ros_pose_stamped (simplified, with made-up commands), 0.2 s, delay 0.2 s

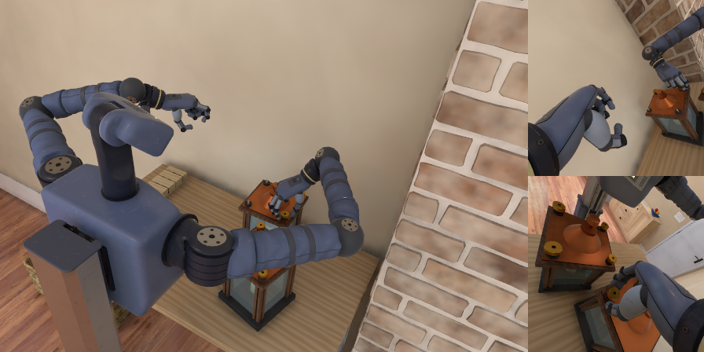R 493 -207 1074, -4 3 -100, -69 72 5, 32, tips 15 23 124, 24 70 125, 6 71 125, -10 41 66, -21 39 60. L 479 116 1282, 33 -34 -88, -62 63 -47, 18, tips 17 -24 106, 17 -70 108, 6 -44 74, -10 -40 66, -21 -39 60. Base. Camera -450 -606 1994, 71 36 -61, 51 -86 7
right_pose: {position: {x: 0.4926, y: -0.2071, z: 1.0739}, orientation: {x: 0.371, y: -0.928, z: -0.022, w: 0.010}}
right_gripper: {position: 0.0322}
right_thumb: {thumb_x: 0.0150, thumb_y: 0.0234, thumb_z: 0.1239}
right_index: {index_x: 0.0239, index_y: 0.0704, index_z: 0.1254}
right_middle: {middle_x: 0.0063, middle_y: 0.0708, middle_z: 0.1249}
right_ring: {ring_x: -0.0098, ring_y: 0.0406, ring_z: 0.0658}
right_little: {little_x: -0.0214, little_y: 0.0388, little_z: 0.0596}
left_pose: {position: {x: 0.4793, y: 0.1155, z: 1.2819}, orientation: {x: -0.367, y: 0.897, z: -0.227, w: 0.090}}
left_gripper: {position: 0.0181}
left_thumb: {thumb_x: 0.0170, thumb_y: -0.0239, thumb_z: 0.1060}
left_index: {index_x: 0.0168, index_y: -0.0703, index_z: 0.1076}
left_middle: {middle_x: 0.0065, middle_y: -0.0438, middle_z: 0.0739}
left_ring: {ring_x: -0.0096, ring_y: -0.0401, ring_z: 0.0656}
left_little: {little_x: -0.0215, little_y: -0.0387, little_z: 0.0597}
base: {forward: 0.0000, left: 0.0000, turn_left: 0.000}

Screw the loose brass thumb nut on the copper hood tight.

right_pose: {position: {x: 0.4921, y: -0.2069, z: 1.0737}, orientation: {x: 0.365, y: -0.931, z: -0.022, w: 0.010}}
right_gripper: {position: 0.0234}
right_thumb: {thumb_x: 0.0150, thumb_y: 0.0274, thumb_z: 0.1239}
right_index: {index_x: 0.0239, index_y: 0.0654, index_z: 0.1254}
right_middle: {middle_x: 0.0063, middle_y: 0.0668, middle_z: 0.1249}
right_little: {little_x: -0.0207, little_y: 0.0390, little_z: 0.0591}
left_pose: {position: {x: 0.4795, y: 0.1157, z: 1.2816}, orientation: {x: -0.368, y: 0.897, z: -0.227, w: 0.090}}
left_gripper: {position: 0.0180}
left_thumb: {thumb_x: 0.0170, thumb_y: -0.0233, thumb_z: 0.1062}
left_index: {index_x: 0.0167, index_y: -0.0706, index_z: 0.1076}
left_middle: {middle_x: 0.0065, middle_y: -0.0434, middle_z: 0.0738}
left_ring: {ring_x: -0.0096, ring_y: -0.0401, ring_z: 0.0657}
left_little: {little_x: -0.0209, little_y: -0.0389, little_z: 0.0592}
